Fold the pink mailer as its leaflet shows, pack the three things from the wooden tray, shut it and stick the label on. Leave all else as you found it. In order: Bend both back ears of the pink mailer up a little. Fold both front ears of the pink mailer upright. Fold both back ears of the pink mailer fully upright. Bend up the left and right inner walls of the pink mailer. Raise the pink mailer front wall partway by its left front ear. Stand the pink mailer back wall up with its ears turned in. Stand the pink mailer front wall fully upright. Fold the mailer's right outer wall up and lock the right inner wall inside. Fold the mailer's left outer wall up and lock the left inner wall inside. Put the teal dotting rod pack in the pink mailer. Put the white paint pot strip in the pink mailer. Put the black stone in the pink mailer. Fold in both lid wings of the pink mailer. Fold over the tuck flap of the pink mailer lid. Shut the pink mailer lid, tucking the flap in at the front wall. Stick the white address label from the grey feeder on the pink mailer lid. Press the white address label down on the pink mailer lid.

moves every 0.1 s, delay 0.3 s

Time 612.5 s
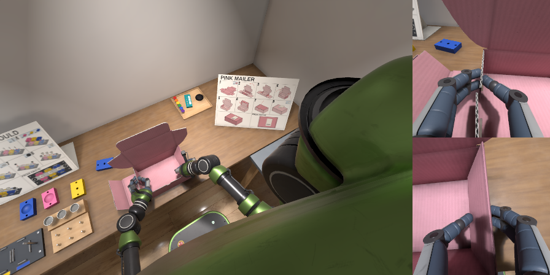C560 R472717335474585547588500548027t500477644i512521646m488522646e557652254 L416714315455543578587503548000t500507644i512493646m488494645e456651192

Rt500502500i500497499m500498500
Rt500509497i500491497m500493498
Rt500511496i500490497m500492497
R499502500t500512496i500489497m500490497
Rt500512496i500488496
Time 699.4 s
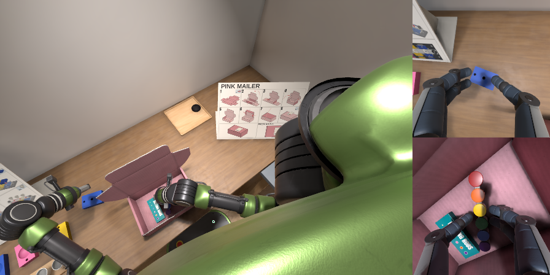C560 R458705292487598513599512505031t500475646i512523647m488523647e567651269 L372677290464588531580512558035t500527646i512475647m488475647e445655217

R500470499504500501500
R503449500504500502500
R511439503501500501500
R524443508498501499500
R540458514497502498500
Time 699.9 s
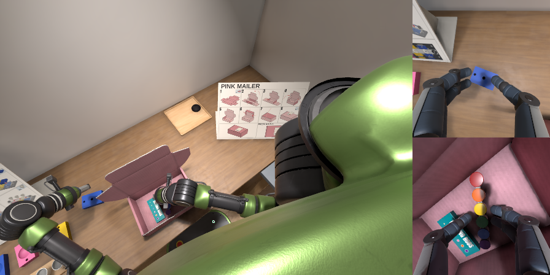C560 R457702292487598515599512505033t500474646i512524646m488524647e567651269 L372677290464588531580512558035t500527646i512475647m488475647e445655217

R553474519496505497500
R561486523494508496500
R562492525491510495500
R558496526487511496500
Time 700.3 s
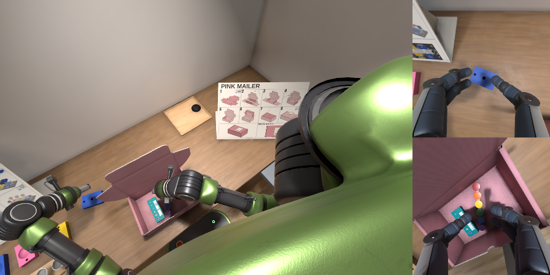C560 R464683294487598514599513504033t500474646i512524646m488524647e570650266 L372677290464588531580512558035t500527646i512475647m488475647e445655217

R553497528486511497500
R550498534490511498500
R548499541497511497500
R546500548505511495500
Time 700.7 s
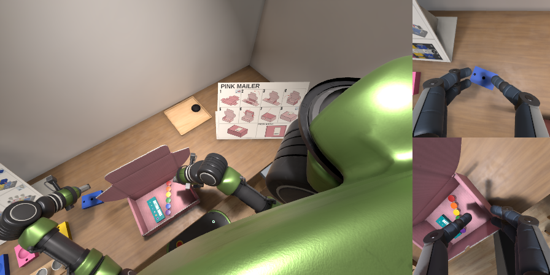C560 R484679302492600506599508493033t500474646i512524646m488524647e574645249 L372677290464588531580512558035t500527646i512475647m488475647e445655217

R543501552511512491500
R538502556513512487500
R532503559511512485500
R519503563507512489500
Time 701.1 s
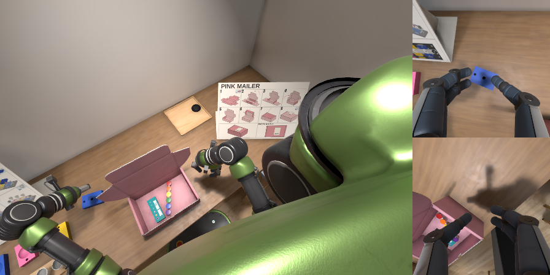C560 R501679315495600499598505479033t500474646i512524646m488524647e559646237 L372677290464588531580512558035t500527646i512475647m488475647e445655217

R505503566502512495500
R490504567500512500500
R481504566500513500500
R476504565502513498500
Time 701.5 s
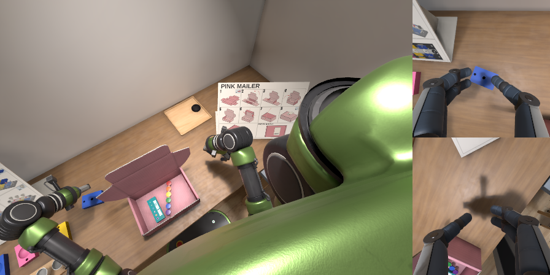C560 R513679335510599511594495466033t500474646i512524646m488524647e550650245 L372677290464588531580512558035t500527646i512475647m488475647e445655217

R474504563503512496500
R474504563505512493500
R474504562506512491500
R474503563505512493500
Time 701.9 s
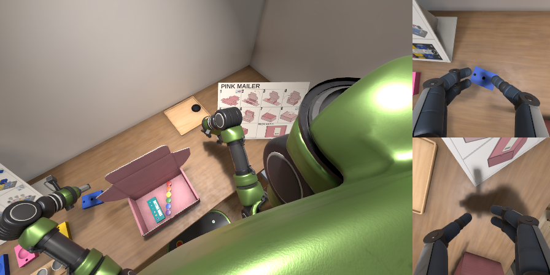C560 R508681357513599509587493452033t500474646i512524646m488524647e542655267 L372677290464588531580512558035t500527646i512475647m488475647e445655217

R474503563503512498500
R475503563501512508500
R477504563500512516500
R478504563499512516500
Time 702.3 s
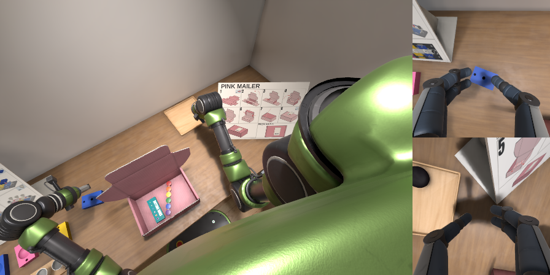C560 R500683379523597511579488440033t500474646i512524646m488524647e534654288 L373677290464588531580512558035t500527646i512475647m488475647e446655217

R478507561499511512500
R480517554499509506500
R484528542500506503500
R490525525
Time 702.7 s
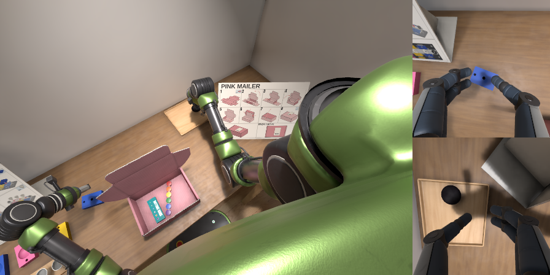C560 R491684401513599508570497429033t500474646i512524646m488524647e528649306 L373677290464588531580512558035t500527646i512475647m488475647e446655217

R496515511
hold
hold
hold
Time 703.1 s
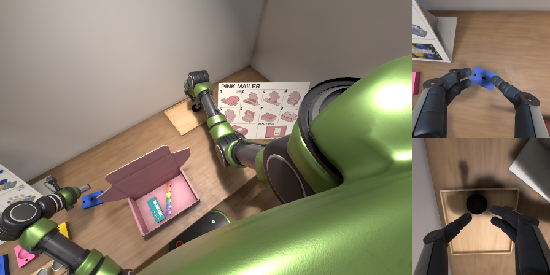C560 R485692417508599505564499423033t500474646i512524646m488524647e523641320 L373677290464588531580512558035t500527646i512475647m488475647e446655216

hold
hold
R501501500t500492500i500508500m500508500
R501503500t500484500i500517500m500517500
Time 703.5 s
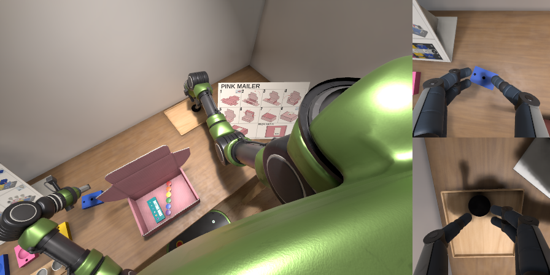C560 R484693418508599506564500423033t500474646i512524646m488524647e522641320 L373677290464588531580512558035t500527646i512475647m488475647e446655217

R502505501t500483500i500518500m500518500
R501505502
R502506502
R501505502
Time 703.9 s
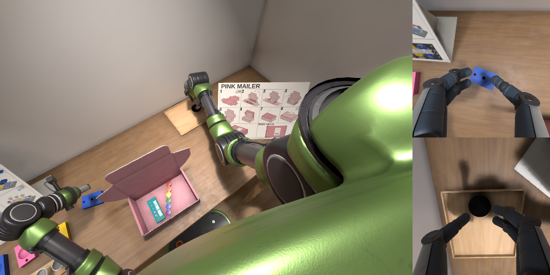C560 R485694418508599506564500423045t500468646i512530647m488530647e523641320 L373677290464588531580512558035t500527646i512475647m488475647e446655216

R502506502
R502506502
R502513502
R501518502
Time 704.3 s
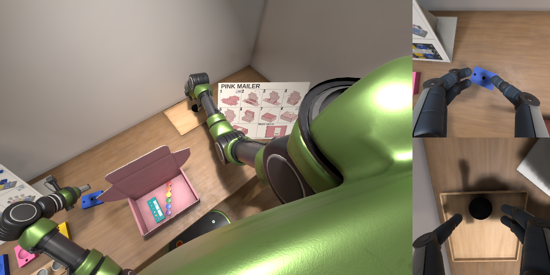C560 R485696419508599506564500423069t500457646i512543646m488543647e522640321 L373677290464588531580512558035t500527646i512475647m488475647e446655216

R501520500
R501516500
R501511499
R500508499
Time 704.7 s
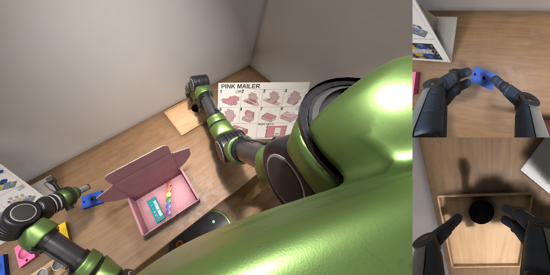C560 R485700420508599506564500423069t500457646i512543646m488543647e522640322 L373677290464588531580512558035t500527646i512475647m488475647e446655216

hold
hold
hold
Rt500504500i500496500m500496500
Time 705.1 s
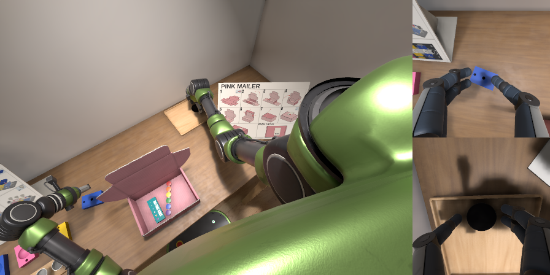C560 R486705420508599506564500423069t500457646i512543646m488543647e522639322 L373677290464588531580512558035t500527646i512475647m488475647e446655216

Ri500495500m500495500
Rt500505500i500495500
Rt500505499i500495500m500495500
Rt500505499i500495500m500495500
Rt500505500i500495500m500495500
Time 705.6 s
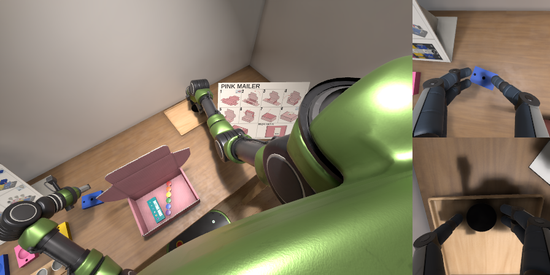C560 R485705420508599506564500423066t500459646i512541646m488542646e522639323 L373677290464588531580512558035t500527646i512475647m488475647e446655216

Rt500505500i500495500m500495500
Rt500505500i500495500m500495500
Rt500505500i500495500m500495500
Rt500499500i500501500m500495500
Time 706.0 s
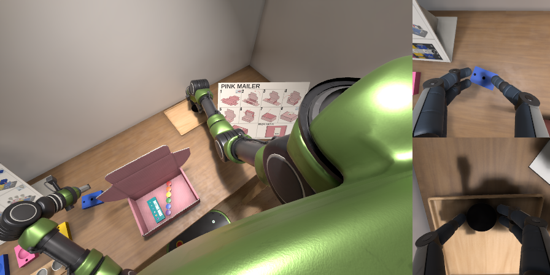C560 R485705420508599506564500423056t500464645i512535647m488539646e522639323 L373677290464588531580512558035t500527646i512475647m488475647e446655216

Rt500501500i500499500m500500501
Rt500505499i500496499m500497500
Rt500510498i500492499m500495499
Rt500512497i500491498m500492498
Rm500491499
Rt500511498i500490498
Rm500491499
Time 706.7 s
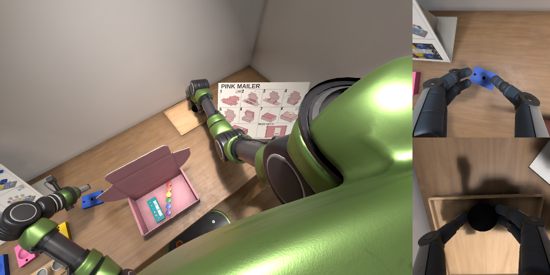C560 R485705420508599506564500423049t500468645i512532647m488536646e522639323 L373677290464588531580512558035t500527646i512475647m488475647e446655217

Rt500510498
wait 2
R501498500
R501496500
R501492500
R500486499
R500469498502500497500
R501452495502499495500
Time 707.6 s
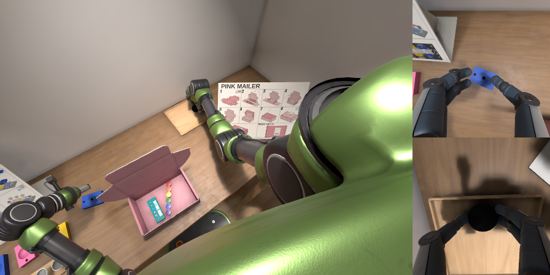C560 R486705420508599506564500423048t500469645i512532646m488535646e522639322 L373677290464588531580512558035t500527646i512475647m488475647e446655216

R506445483501493495500
R512452467499486496500
R518468452498480495500
R521482444498478492500
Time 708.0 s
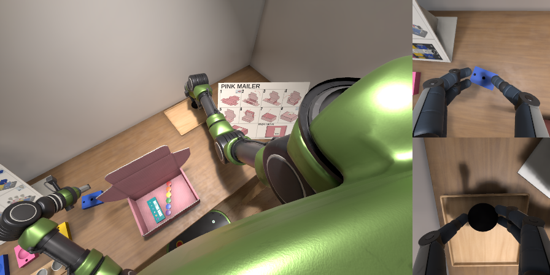C560 R486694420511599508564499423048t500469645i512532646m488535646e522640321 L373677290464588531580512558035t500527646i512475647m488475647e446655216

R520492445498479485500
R517497448498480480500
R517498448497479481500
R520498443495478487500
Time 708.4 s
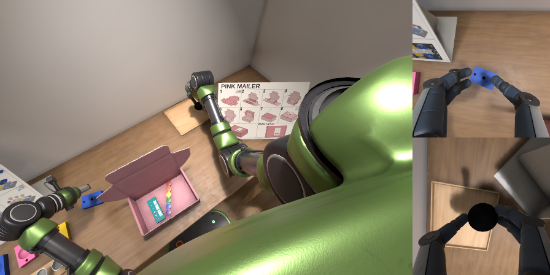C560 R491683404516598510579493439048t500469645i512532646m488535646e526646311 L373677290464588531580512558035t500527646i512475647m488475647e446655216

R523496440491476497500
R525496439489476505500
R526496440490475512500
R525497440492475514500
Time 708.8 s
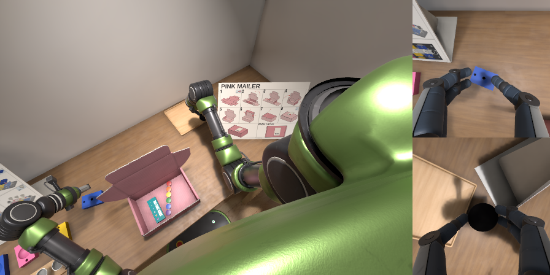C560 R498682386532594513589475461048t500469645i512532646m488535646e529651299 L373677290464588531580512558035t500527646i512475647m488475647e446655216

R524496439494474511500
R524496437496473506500
R523496436499472500500
R521497436503472497500
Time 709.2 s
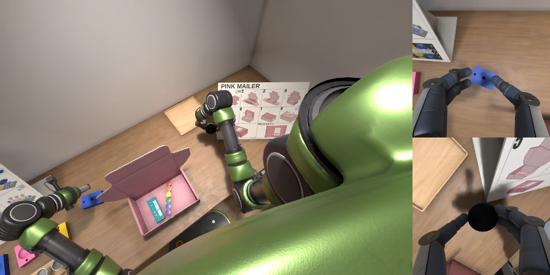C560 R506681366517598511598484491048t500469645i512532646m488535646e537655284 L372677290464588531580512558035t500527646i512475647m488475647e445655217

R512497436506472497500
R502498436507472498500
R489498438505472503500
R478498442501471508500
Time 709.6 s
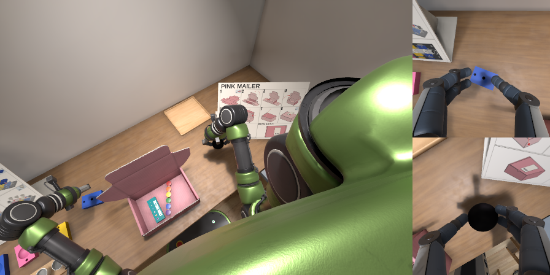C560 R513680345512598516596485523048t500469645i512532646m488535646e542655265 L373677290464588531580512558035t500527646i512475647m488475647e445655217

R469498445498471510500
R464498447496471509500
R460499448497471505500
R457500449498470502500
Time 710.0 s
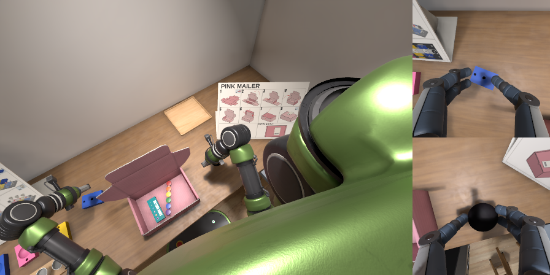C560 R508679325501597524583486553048t500469645i512532646m488535646e550650246 L372677290464588531580512558035t500527646i512475647m488475647e445655217

R452501452498470499500
R449502456496471498500
R446505460493477496500
R446511463491483496500
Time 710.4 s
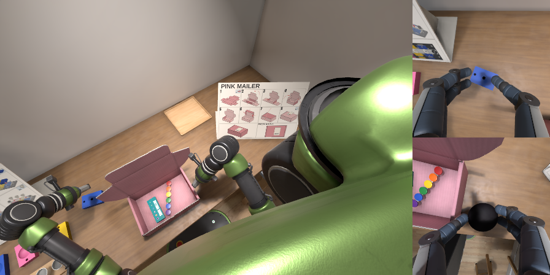C560 R494679307488597519561491579048t500469645i512532646m488535646e561648244 L372677290464588531580512558035t500527646i512475647m488475647e445655217

R454526469491490496500
R465542476492496498500
R480556486495499499500
R491560493
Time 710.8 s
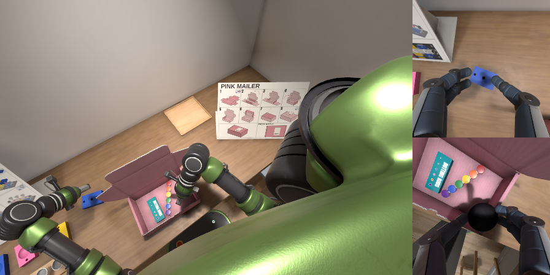C560 R476681293489599510537495593048t500469645i512532646m488535646e561652261 L372677290464588531580512558035t500527646i512475647m488475647e445655217

R498548498
R500531500
R500516501
R500508500
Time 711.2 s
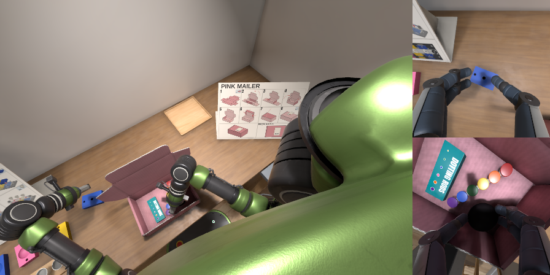C560 R470699288491599504535500594048t500469645i512532646m488535646e558653265 L373677290464588531580512558035t500527646i512475647m488475647e445655217

hold
R501501499
hold
hold
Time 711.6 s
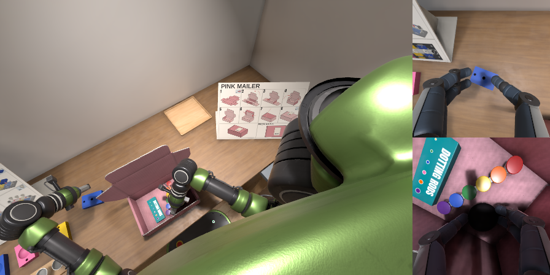C560 R469705288490599504535500594048t500469645i512532646m488535646e558653265 L372677290464588531580512558035t500527646i512475647m488475647e445655217

hold
Rt500508499i500493499m500493499
Rt500503500i500498500m500498500
Rt500499500i500501500m500501500
Rt500498500i500502500m500502500
Rt500497500i500503500m500504500
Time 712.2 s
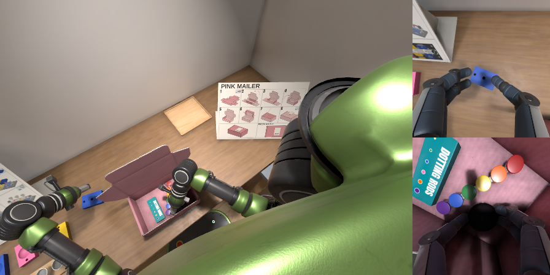C560 R469706288490599504535500594048t500469645i512532646m488535646e559653265 L372677290464588531580512558035t500527646i512475647m488475647e445655217

Rt500496500i500504500m500504500
Rt500493500i500506500m500505500
Rm500502500
hold
Rt500498500m500499500
hold
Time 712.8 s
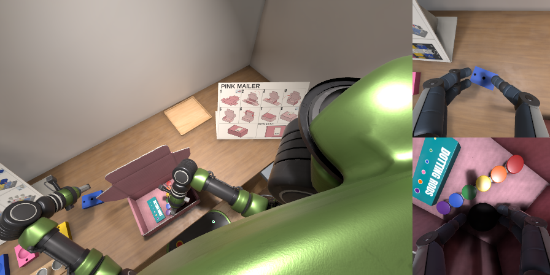C560 R469706288490599504535500594058t500464645i512537647m488540646e559653265 L372677290464588531580512558035t500527646i512475647m488475647e445655217

hold
R501498500 L501498499
R501494500e500495500 L501494499e500494500
R501488499e500488500 L501487499e500488500
R500481499e500480500 L500479500e500480500
R500474499e500476500 L501473499e499476501
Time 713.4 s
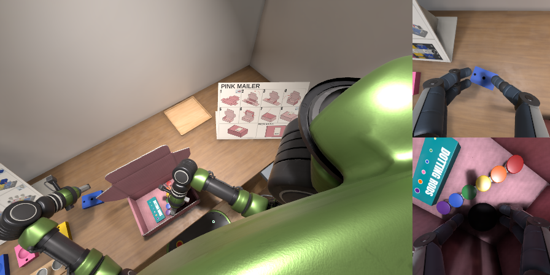C560 R469705288490599504535500594064t500459645i512540647m488540647e559653265 L373677290464588531580512558035t500527646i512475647m488475647e445655217

R501468499e499474500 L501468499e498474501
R501469499e500474500 L501469499e499474501
R501471499e500474500 L501471500e499474501
R501474500e500474500 L501473500e500474500
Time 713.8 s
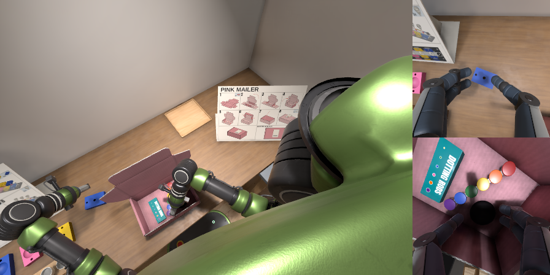C560 R469705288490599504535500594064t500459645i512540647m488540647e559654265 L372676290464588531580512558035t500527646i512475647m488475647e445656217

R501473500e499474500 L501473499e500474500
R501473500e499474500 L500473499e500474500
R501474499e500474500 L501474499e500474500
R501475499e500474500 L501474499e500474500
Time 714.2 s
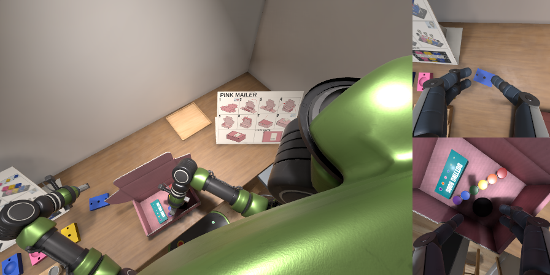C560 R469704288490599504535500594064t500459645i512540647m488540647e559654265 L373675290464588531580512558035t500527646i512475647m488475647e445656217

R501475499e500474500 L501474499e500474500
R500474499e500474500 L501474499e500474500
R500473499e500474500 L501473499e500474500
R500473499e500474500 L501473499e500474500
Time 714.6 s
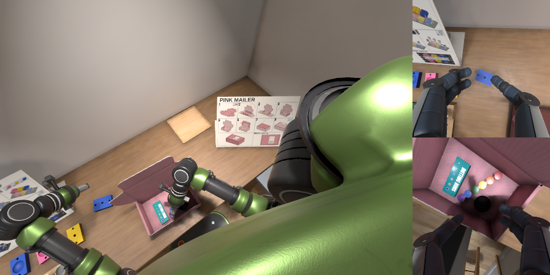C560 R470704288490599504535500594064t500459645i512540647m488540647e559654265 L372675290464588531580512558035t500527646i512475647m488475647e445656217

R501474500e500474500 L501473499e500474500
R501474500e500474500 L501474499e500474500
R501476500e500474500 L501476500e501474500
R501480499e500474500 L501480500e502474499
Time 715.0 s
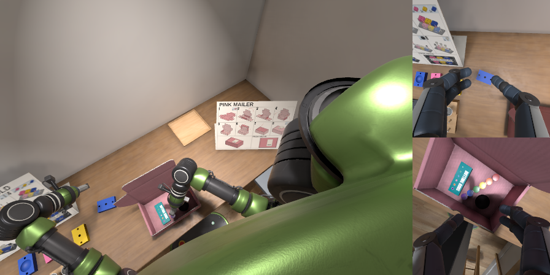C560 R469704288490599504535500594064t500459645i512540647m488540647e558654265 L372675290464588531580512558035t500527646i512475647m488475647e445656217

R501487499e500480500 L501486499e502480499
L501493499
hold
hold
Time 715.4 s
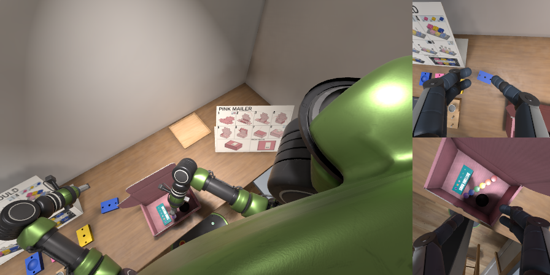C560 R469705288490599504535500594064t500459645i512540647m488540647e558654265 L372676290464588531580512558035t500527646i512475647m488475647e445656217

hold
hold
B494501500
B482503501
B467506501
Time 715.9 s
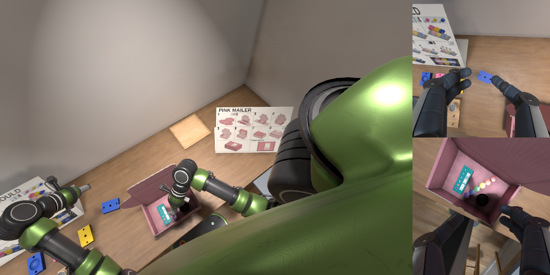C560 R469706288490599504535500594064t500459645i512540647m488540647e559653265 L373677290464588531580512558035t500527646i512475647m488475647e446655217

B454508502
B445510502
B439511502
B439511502
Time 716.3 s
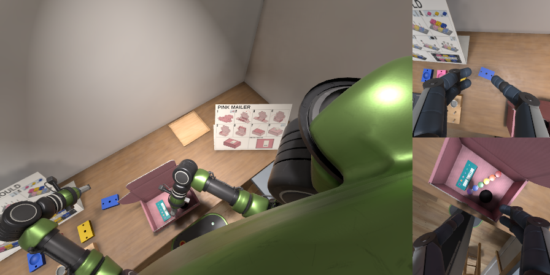C560 R470706286490599503535501594064t500459645i512540647m488540647e560653263 L373678288464588530580513558035t500527646i512475647m488475647e446655215

B443510502
B452509502
B464507501
B478504501
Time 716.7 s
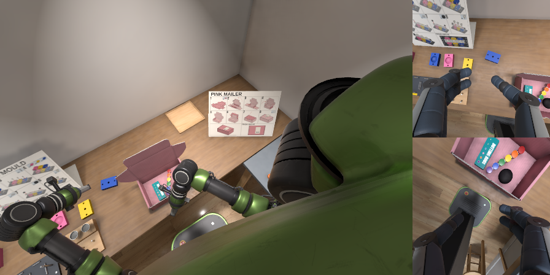C560 R469706289490599504535500594064t500459645i512540647m488540647e557653269 L372677291464588531580512558035t500527646i512475647m488475647e444655221

hold
hold
hold
hold
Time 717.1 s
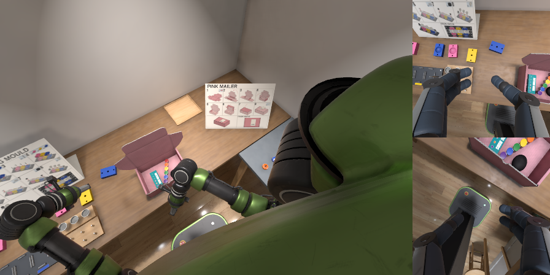C560 R469706290490599504535499594064t500459645i512540647m488540647e557653268 L372677291464588531580512558035t500527646i512475647m488475647e444655220

hold
hold
hold
R501499499
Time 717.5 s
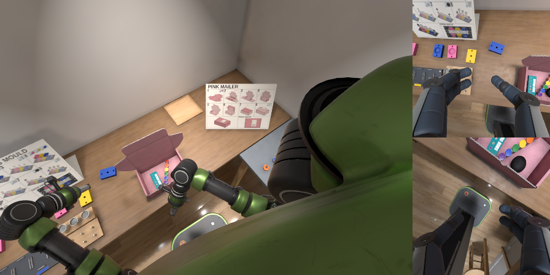C560 R470706288490599503535500594064t500459645i512540647m488540647e559653263 L373677290464588531580512558035t500527646i512475647m488475647e446655215

hold
hold
hold
hold
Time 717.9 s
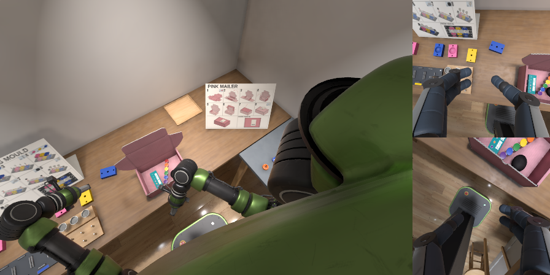C560 R469706289490599504535500594064t500459645i512540647m488540647e558653266 L372677290464588531580512558035t500527646i512475647m488475647e445655218

R519488509502497504500t500502500i500498500m500498500 L506503507501508502500t500497500i500502500m500502500
R537477521504494509500t500510500i500490500m500490500 L511506515501516504500t500496499
R547470535507492513500t500512500i500488500m500488500 L514510523502522506500t500493498i500505499m500505499
R543471544509492514500t500512500i500488500m500488500 L515510525502523506500t500499500i500501500m500501500
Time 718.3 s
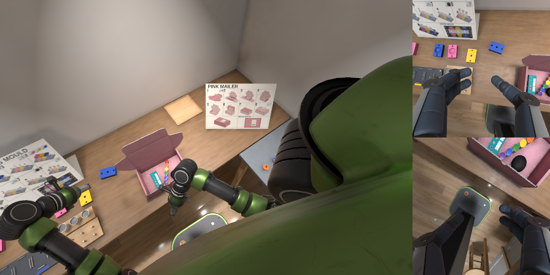C560 R470706288490599504535500594064t500459645i512540647m488540647e559653265 L373677290464588531581512558035t500527646i512475647m488475647e446655217

R525478554513492515500t500504500i500497500m500497500 L515510526503524505500
R507486561516492515500t500505499i500496499m500496499 L514510526503524505500
R492493566516491515500t500503500i500497500m500497500 L512510526504524505500
R485496568514491514500t500504500i500495500m500495500 L512511526505524504500
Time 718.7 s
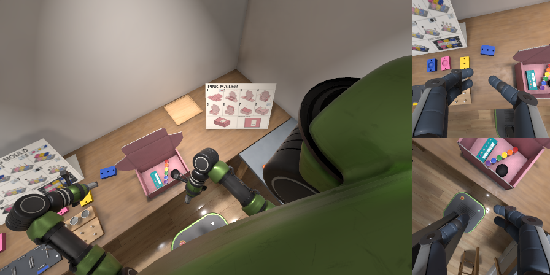C560 R483696301475596510527497596041t500471645i512528647m488529647e563650253 L376680298467585541591517537027t500522645i512478646m488478646e444655218

R483497569512491513500 L513511526505524503500
R483498569511492512500t500504499i500497499 L513510526506524503500
R483498568510492511500t500510497i500493498m500493498 L513510526506523503500
R483498568510492511500t500502500i500498500m500499500 L513510526507523503500
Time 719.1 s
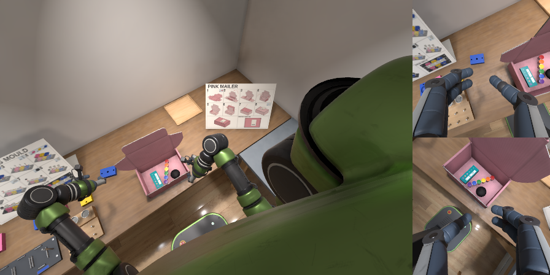C560 R481694323457587522518485597034t500475645i512525646m488525646e553652253 L381684307476581553597521511029t500524646i512477646m488477647e442655221

R483497567510492511500t500498501i500501501 L513510526507523502500
R482497568509492510500 L512510526508523502500
R482497568506493509500 L511510526508523501500
R482497564502493507500 L511510524508522501500
